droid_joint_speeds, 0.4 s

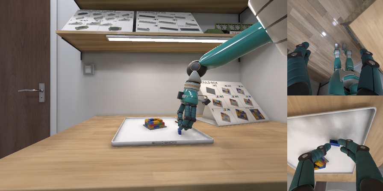R joints 92 136 -88 129 109 -51 -126, 321 -462 40, 19 13 -97, -70 72 -4, 20, tips 0 -20 144, 12 14 146, -12 21 146. L joints 138 69 -84 103 -63 95 -26, 470 156 219, 0 0 -100, 0 -100 0, 126, tips 0 75 145, 12 -74 147, -12 -74 147. Torso joints 385. Base. Head -46 0. Camera 158 -65 162, 70 -72 0, -72 -70 0

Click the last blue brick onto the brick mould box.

[-0.13, -0.33, 0.39, -0.09, -0.18, -0.63, 0.44, 0.86, 0.000, -0.004, 0.002, 0.000, 0.011, 0.003, 0.000, 0.002, 0.003, 0.00, 0.00, 0.00, 0.00, 0.00, 0.00, 0.00, 0.00, 0.000, 0.000, 0.000, 0.000, 0.000, 0.000, 0.000, 0.000, 0.000, 0.000, 0.000, 0.000, 0.000, 0.00, 0.00]
